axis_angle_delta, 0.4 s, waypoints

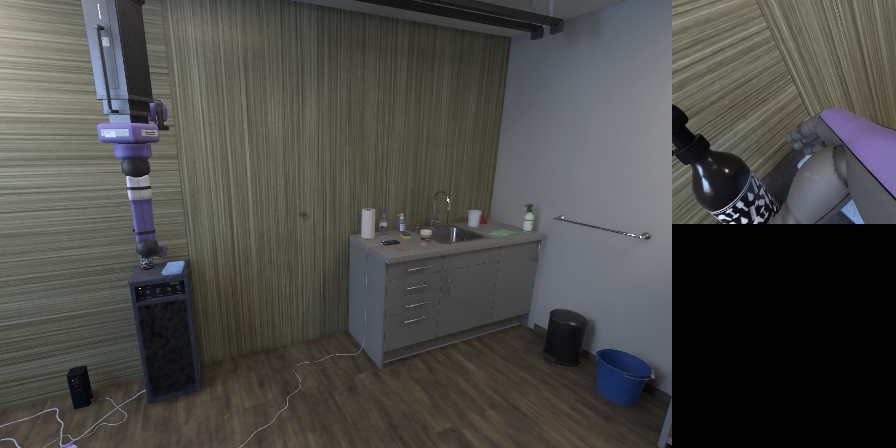R 419 296 98, 39 81 -43, 90 -43 0, 93, tips 15 -10 121, 21 103 119, 4 105 123, -13 106 119, -28 102 98. Base. Camera -1372 -1105 772, 96 13 -24, 14 -99 0

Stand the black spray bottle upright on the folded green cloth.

position: 0.6 1.2 -0.8; rotation: -0.67 0.72 0.17 0.2; index: 0.0 0.0 0.0; middle: 0.0 0.1 0.0; ring: 0.0 0.0 0.0; little: 0.0 0.0 0.0
base: 0.0 0.0 0.0
